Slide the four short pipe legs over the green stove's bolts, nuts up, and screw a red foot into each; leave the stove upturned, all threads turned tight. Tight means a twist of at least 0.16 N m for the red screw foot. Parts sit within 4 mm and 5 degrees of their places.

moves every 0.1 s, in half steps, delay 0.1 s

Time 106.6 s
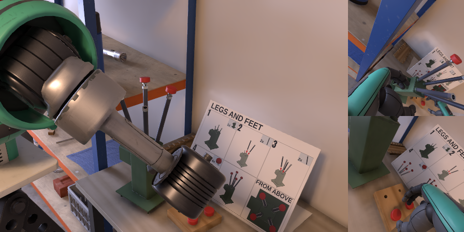C529 R515697476499600499535501594043t515518625i524576626m506576626r490540566l479539560e507601383 L444644523579533448470446421044t514483624i524424625m506424625r490460566l478461559e322583510

hold
hold
R500508500
R500518500
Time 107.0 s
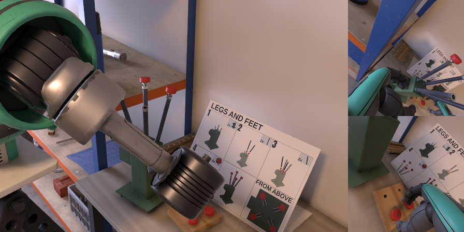C529 R515697476500600500535500594043t515518625i524576626m506576626r490540566l479539560e506601383 L444644523579533448470447421044t514483624i524424625m506424625r490460566l478461559e322583510

R500532500
R500540500501502498500
R500540500
R500534500t500504500i499496500m500496500
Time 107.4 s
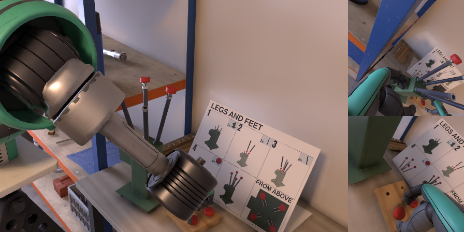C529 R515705476500600500536500593043t515518625i524576626m506576626r490540566l479539560e503605386 L444644523579533448470446421044t514483624i524424625m506424625r490460566l478461559e322583510

R500524500t500506500i499494500m500494500
R500516500t500506500i500494500m500494500
Rt500505500i500494500m500494500
R502500501500502500500t500501500i500498500m500499500
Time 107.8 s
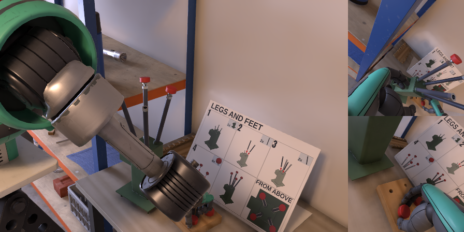C529 R515708476500600500536500593030t515524625i524569626m506569626r490540566l479539560e501607388 L444644523579533448470446421044t514483624i524424625m506424625r490460566l478461559e322583510

Rt501511497i499494498m500494498r500500499l500500499
R500500500500502500500t502523493i499488497m499488496r500500497l500500497
R498500499500502500500t503529490i498485495m499485494
Rt503527491r500500497l501500497
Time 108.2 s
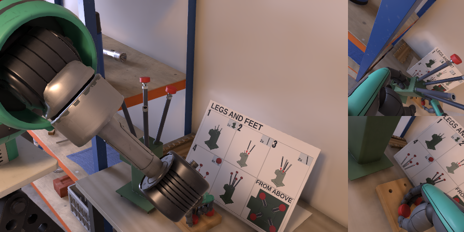C529 R515708476500600500537500593023t515528624i524566625m506567625r490540564l479539558e501607388 L444644523579533448470446421044t514483624i524424625m506424625r490460566l478461559e322583510

R500496500500502500500t502525492i498487496m500488495r500500497
R500492500t502522493i499489497m500490496r500500497l501501498
R500486500t501518495i499491498m500492497r500500497l500500498
R500480500t501514496i499494498m500494498r500500497l500500498
